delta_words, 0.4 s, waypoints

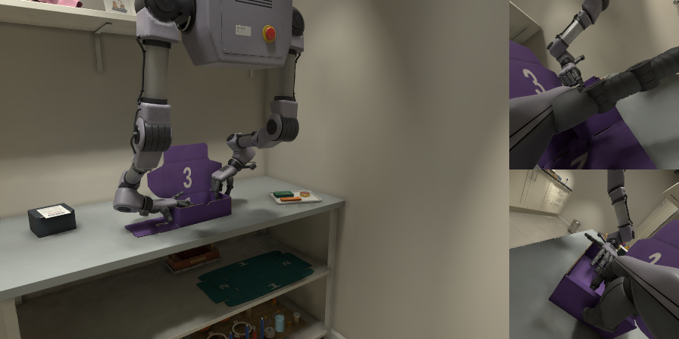R -140 403 1335, -15 98 -11, -76 -18 -62, 14, tips 15 26 124, 22 64 125, 5 46 68, -12 42 61, -27 38 55. L -279 464 1207, 43 87 23, -67 48 -57, 96, tips 122 -1 32, 28 -127 113, 5 -132 118, -18 -127 112, -48 -137 53. Base. Camera 461, 0 21 98, 100 0 0

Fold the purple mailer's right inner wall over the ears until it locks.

R right 1 up 19 near 2 tipnear 1 tipleft 1 open 1t500499500i500503500m500498506r500499505l500499504 L right 3 down 5 near 4 tipright 1t500501500i500500500m500499500r500500500l500500501 B500500500
